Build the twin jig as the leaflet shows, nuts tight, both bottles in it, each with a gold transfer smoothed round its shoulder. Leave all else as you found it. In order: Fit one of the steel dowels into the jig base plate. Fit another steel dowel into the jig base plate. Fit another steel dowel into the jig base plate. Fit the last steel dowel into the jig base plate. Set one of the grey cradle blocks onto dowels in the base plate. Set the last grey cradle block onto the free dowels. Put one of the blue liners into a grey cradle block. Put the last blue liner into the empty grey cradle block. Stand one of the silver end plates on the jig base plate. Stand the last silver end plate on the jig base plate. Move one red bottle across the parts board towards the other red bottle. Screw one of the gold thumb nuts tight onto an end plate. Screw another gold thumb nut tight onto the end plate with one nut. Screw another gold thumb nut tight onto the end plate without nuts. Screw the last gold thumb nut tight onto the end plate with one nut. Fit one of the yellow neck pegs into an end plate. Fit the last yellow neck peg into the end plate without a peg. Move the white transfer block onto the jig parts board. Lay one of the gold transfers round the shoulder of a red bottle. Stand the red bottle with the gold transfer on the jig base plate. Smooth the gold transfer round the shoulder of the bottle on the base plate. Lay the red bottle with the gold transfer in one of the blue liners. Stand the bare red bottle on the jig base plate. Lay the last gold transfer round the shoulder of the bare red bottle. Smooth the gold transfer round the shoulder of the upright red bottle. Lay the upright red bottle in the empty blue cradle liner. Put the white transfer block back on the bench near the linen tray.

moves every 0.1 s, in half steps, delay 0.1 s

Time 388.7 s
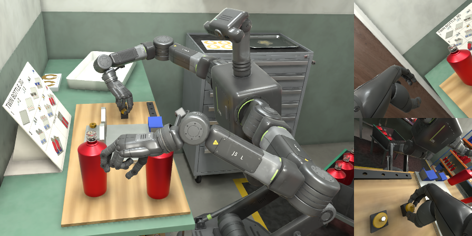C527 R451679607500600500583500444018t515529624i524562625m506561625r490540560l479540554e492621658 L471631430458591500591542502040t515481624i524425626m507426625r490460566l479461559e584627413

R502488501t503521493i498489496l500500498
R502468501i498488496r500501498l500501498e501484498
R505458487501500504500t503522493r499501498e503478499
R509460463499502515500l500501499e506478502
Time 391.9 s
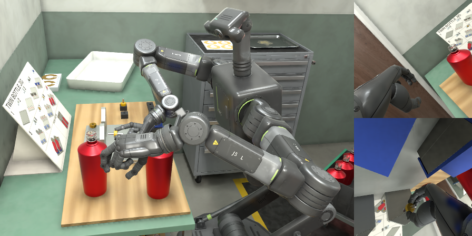C527 R455666532401497489506571430017t515530624i525562625m505560625r490543556l478542551e473615616 L471631430458591500591542502040t515481624i524425626m507426625r490460566l479461559e584627413

R501498503
hold
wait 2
R495496502500496500500
R490496505499492502500t502525491i497485495m501491496
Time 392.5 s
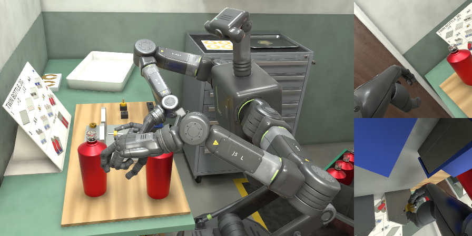C527 R455666532401497488507571429017t515530624i525562625m505560625r490543556l478542551e473615617 L471631430458591500591542502040t515481624i524425626m507426625r490460566l479461559e584627413

R488496504499492502500
R489496502499494502500
R489496500499496502500
R491498501
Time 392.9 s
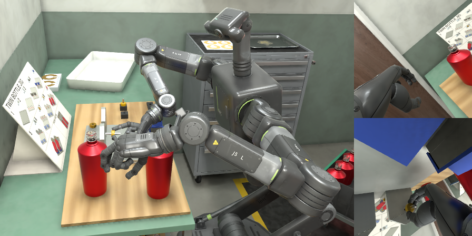C527 R453666532401496483509570430017t515530624i525562626m507561625r490543556l478542551e474615621 L471631430458591500591542502040t515481624i524425626m507426625r490460566l479461559e584627413

R491498501
hold
hold
R501498504
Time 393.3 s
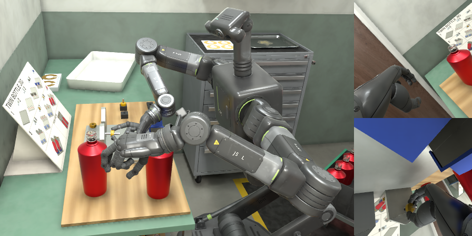C527 R452665532402496483510570430017t514530624i525562626m507561625r490543556l478542551e474615621 L472631430458591500591542502040t515481624i524425626m507426625r490460566l479461559e584627413

R509498505
R509498503
R510498502
hold
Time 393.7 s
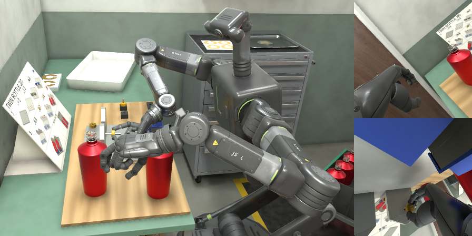C527 R453666532402496483509570430017t514530624i525562626m507561625r490543556l478542551e474615620 L471631430458591500591542502040t515481624i524425626m507426625r490460566l479461559e584627413

Rt504525491m499490496
hold
hold
hold
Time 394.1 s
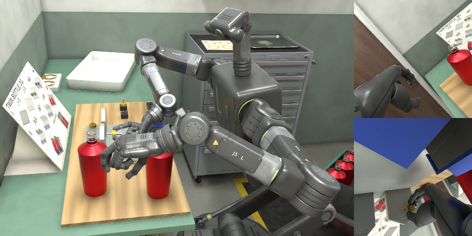C527 R454665532402496483509570430017t515530624i525562626m506561625r490543556l478542551e474615620 L471631430458591500591542502040t515481624i524425626m507426625r490460566l479461559e584627413

R507498505
R513498505e499494497
R507500505500498500500e501494498
R496500501500496500500
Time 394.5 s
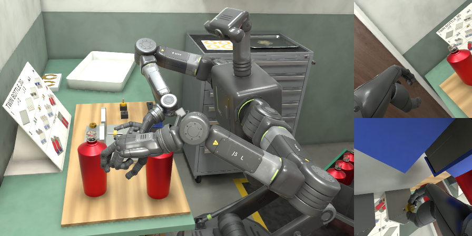C527 R455666532402496482510571430017t515530624i525562626m506561625r490543556l478542551e474615620 L471631430458591500591542502040t515481624i524425626m507426625r490460566l479461559e584627413

R489500502500496500500t505525491i496485494
R489498502
R489500502
R489498500
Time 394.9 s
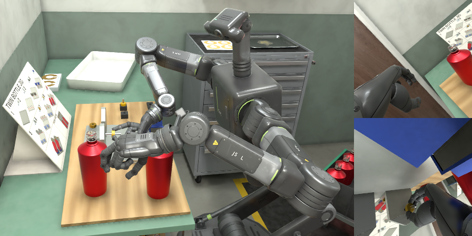C527 R453666532402496481511571430017t517529624i523562626m506560625r490543556l478542551e474615622 L471631430458591500591542502040t515481624i524425626m507426625r490460566l479461559e584627413

R494498500
hold
hold
R501498503
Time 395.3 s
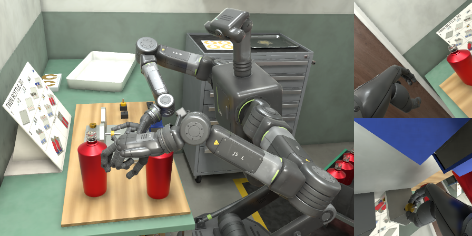C527 R452666532402496480511571430017t517529624i523562625m506560625r490543556l478542551e474615622 L471631430458591500591542502040t515481624i524425626m507426625r490460566l479461559e584627413

R507496505
R506494502t501525491m500492497
R502490501
R496492501
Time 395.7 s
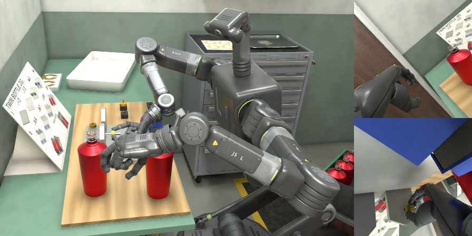C527 R453665532402496481511571430017t516529624i523562625m506560625r490543556l478542551e474614622 L471631430458591500591542502040t515481624i524425626m507426625r490460566l479461559e584627413

R491496501
hold
R493498502
hold
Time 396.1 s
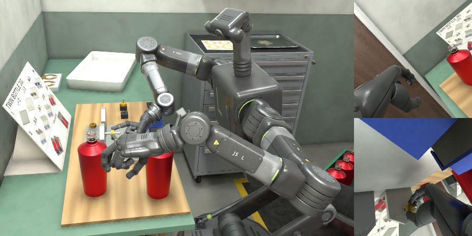C527 R452665532402496480511571430017t516529624i523562625m506560625r490543556l478542551e474614622 L471631430458591500591542502040t515481624i524425626m507426625r490460566l479461559e584627413

hold
R501498504
R507500505
R505502504
R501502504
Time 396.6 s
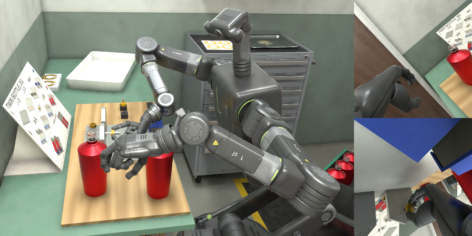C527 R453666532402496481511571430017t516529624i523562625m506560625r490543556l478542551e474614622 L471631430458591500591542502040t515481624i524425626m507426625r490460566l479461559e584627413

R494500504
R493500502
R493498502
R493498502
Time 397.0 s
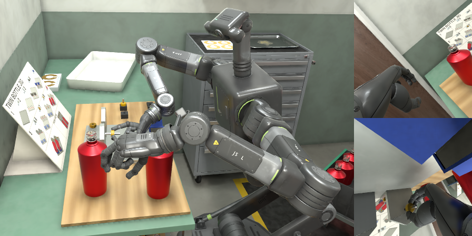C527 R452666532402496480511571430017t516529624i523562625m506560625r490543556l478542551e474615623 L471631430458591500591542502040t515481624i524425626m507426625r490460566l479461559e584627413

hold
hold
R501498503
R506496502
R505496498
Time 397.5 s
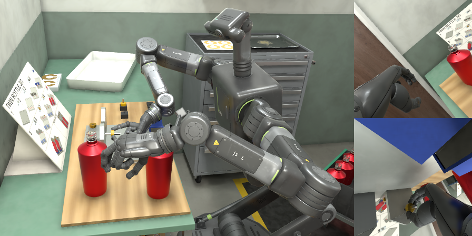C527 R453666532402496481511571430017t516529624i523562625m506560625r490543556l478542551e474615622 L471631430458591500591542502040t515481624i524425626m507426625r490460566l479461559e584627413

R503494497
R497494497
R492496499
hold
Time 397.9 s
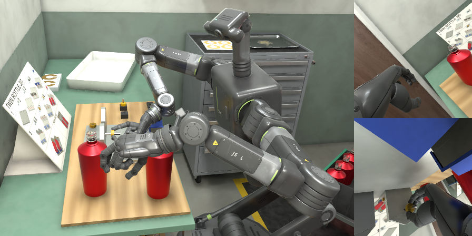C527 R452665531402496480511571430017t516530624i523562625m506560625r490543556l478542551e474615622 L471631430458591500591542502040t515481624i524425626m507426625r490460566l479461559e584627413

hold
hold
R491498501t501525491i498485495m499491496
R481498499e501492503
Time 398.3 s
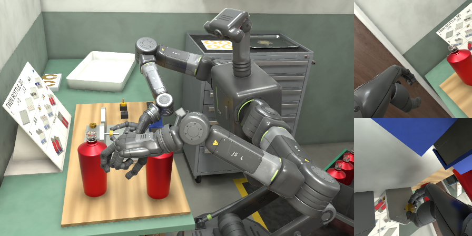C527 R451665531402496480511571430017t516530624i523562625m506560625r490543556l478542551e474615622 L471631430458591500591542502040t515481624i524425626m507426625r490460566l479461559e584627413

R477498500
R481498499
R489498500
hold
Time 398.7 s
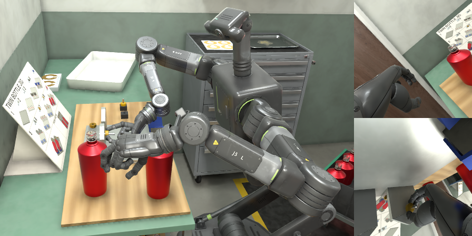C527 R447666531402496480511571430017t515530624i524562626m505560625r490543556l478542551e475614623 L471631430458591500591542502040t515481624i524425626m507426625r490460566l479461559e584627413

hold
hold
Rt501513496i499492497m500495498
R499498502t500501500i500500501m500499500
Rt500499500i500501500m500501500
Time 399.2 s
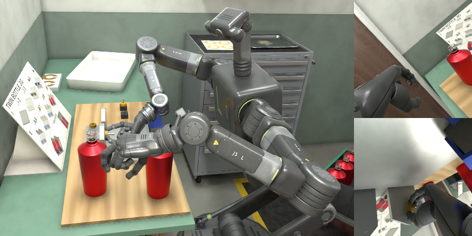C527 R447666531402496480511571430018t515528624i524562626m505561625r490543556l478542551e475614623 L471631430458591500591542502040t515481624i524425626m507426625r490460566l479461559e584627413

R501498503t500499500i500502500m500502500
R501498503t500499500i500503500m500503500
R506498502t500498500i500503500m500503500
R524498504t500492500i499510500m500510500r500498504l500499503
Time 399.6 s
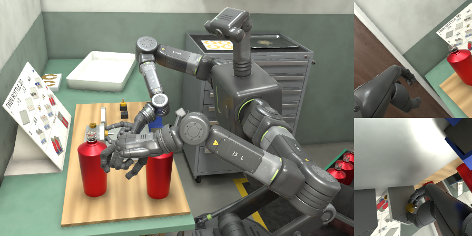C527 R447666531402496481511571430023t515526624i524565626m505564625r490543556l478542551e474614623 L471631430458591500591542502040t515481624i524425626m507426625r490460566l479461559e584627413

R542498507t500491500i500512500m500512500r500499503
R548498509t500494500i500508500m501509500r500498507l501498506
R542498509r500499504l500499503
R526498505r500500504l500500503
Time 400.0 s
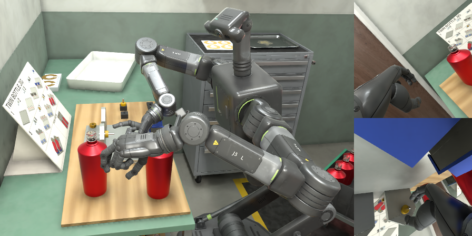C527 R456666532402496480511571430042t515519624i524576626m506575626r490541562l478540556e474615621 L471631430458591500591542502040t515481624i524425626m507426625r490460566l479461559e584627413

Rr500500502l500500502
Rr500500502
R501498503r500500502
R502496505t500501500i500499500m500499500r500499502l501499502
R508492518500500494500t501507499i500495499m500496499r500499501l501499501e506482517
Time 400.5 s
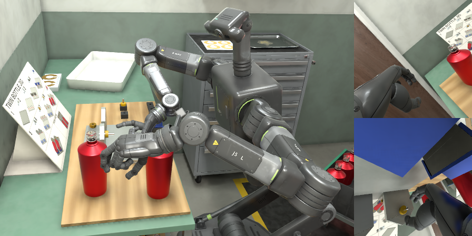C527 R457665532402496481511571430042t515518624i524576626m506575626r490541565l478539558e474615621 L471631430458591500591542502040t515481624i524425626m507426625r490460566l479461559e584627413

R515486535501500485500t500502500i500498500m500498500r500499501l501500501
R518478556503504475500i500499500
R518474573502506467500
R519472582502504465500
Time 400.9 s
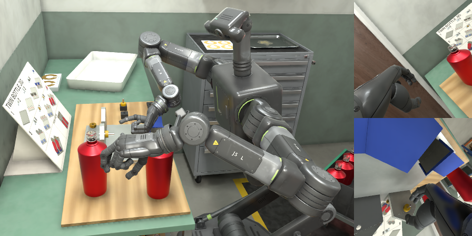C527 R460663543402513483521569431038t515521624i524573626m506573625r490540566l479539559e480608634 L471631430458591500591542502040t515481624i524425626m507426625r490460566l479461559e584627413

R521470582503504463500
R519470582503506463500
R517470581501506462500e590466592
R517470583502506460500e592482587
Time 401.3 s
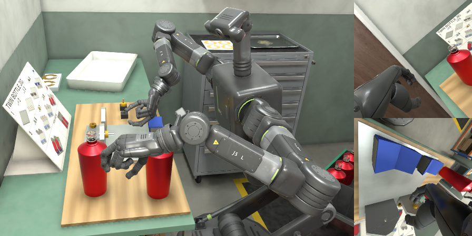C527 R465658560409539486537562431038t515521624i524573626m506573625r490540566l479539559e497600656 L471631430458591500591542502040t515481624i524425626m507426625r490460566l479461559e584627413

R517470583502506460500
R516472580503506463500
R511476581503506463500e556546557
R500484581504506461500e540552542
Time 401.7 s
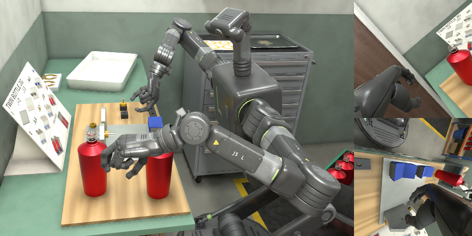C527 R469653577422562490550551430038t515521624i524573626m506573625r490540566l479539559e512605671 L471631430458591500591542502040t515481624i524425626m507426625r490460566l479461559e584627413

R487496578504504461500e526540527
R472506577504504461500e517524517
R464516576504506461500
R460520575504506461500
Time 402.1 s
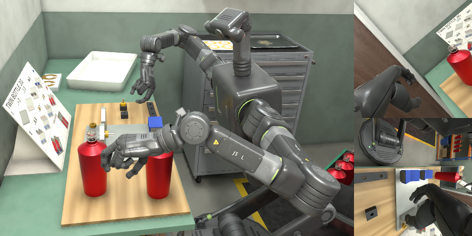C527 R465654593443582493560536428038t515521624i524573626m506573625r490540566l479539559e517612675 L471631430458591500591542502040t515481624i524425626m507426625r490460566l479461559e584627413

R458520574505506462500
R458518574505506463500
R458520574503504463500
R458520574503504463500e466488477
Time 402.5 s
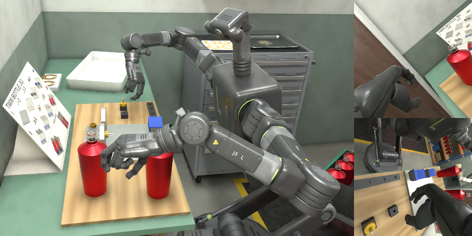C527 R457659609468595496565519427038t515521624i524573626m506573625r490540566l479539559e513613674 L471631430458591500591542502040t515481624i524425626m507426625r490460566l479461559e584627413

R459520572505506463500e461490473
R460518570504506465500e451504470
R463520565503504467500
R475522546502504477500
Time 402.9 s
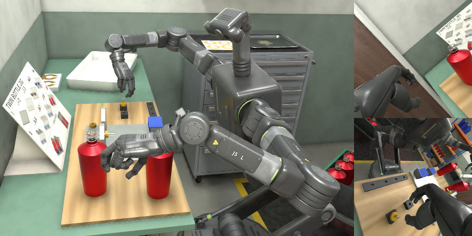C527 R449664624494600498566503425038t515521624i524573626m506573625r490540566l479539559e504613667 L471631430458591500591542502040t515481624i524425626m507426625r490460566l479461559e584627413

R487524525502502488500
R496518511502500494500
R501508504
hold
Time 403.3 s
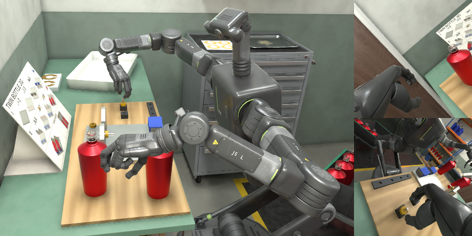C527 R447668627500600499566499425038t515521624i524573626m506573625r490540566l479539559e500614665 L471631430458591500591542502040t515481624i524425626m507426625r490460566l479461559e584627413

hold
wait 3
R500514500502502501500
R500530500
R502534501
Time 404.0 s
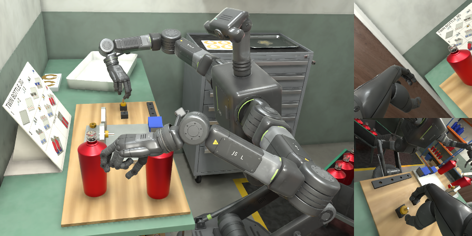C527 R447670627500600500565500424038t515521624i524573626m506573625r490540566l479539559e500615665 L471631430458591500591542502040t515481624i524425626m507426625r490460566l479461559e584627413

R502532501
R502528501500500500500
R502524501
R502512501
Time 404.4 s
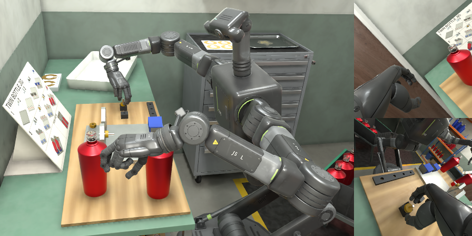C527 R447677627500600500565500424038t515521624i524573626m506573625r490540566l479539559e499618665 L471631430458591500591542502040t515481624i524425626m507426625r490460566l479461559e584627413

hold
hold
R502498501t500503500i500497500m500497500
Rt500505500i500494500m500495500
Rm500495500
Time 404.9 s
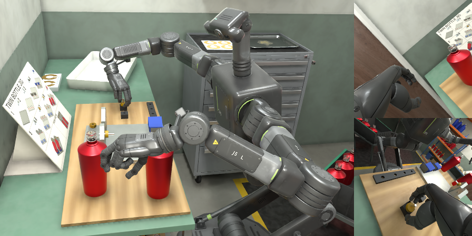C527 R447678627500600500565500424035t515522624i524572626m506572626r490540566l479539559e499618665 L471631430458591500591542502040t515481624i524425626m507426625r490460566l479461559e584627413

Rt500505500i500494500m500494500
Rt500504500i500494500m500494500
Rt500504500i500494500m500494500
Rt500504500i500499500m500494500
